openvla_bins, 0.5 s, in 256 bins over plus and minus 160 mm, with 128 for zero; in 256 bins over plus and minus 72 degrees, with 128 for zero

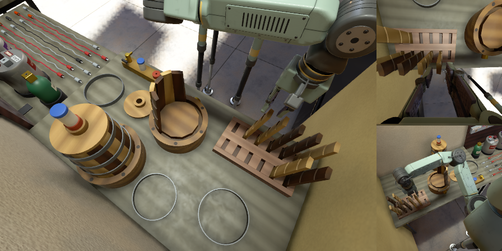R 236 -48 495, -6 41 91, -83 -53 19, 30. Base. Camera 652, -1 -45 -89

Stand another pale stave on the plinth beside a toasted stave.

127 138 149 128 128 128 64 128 128 128
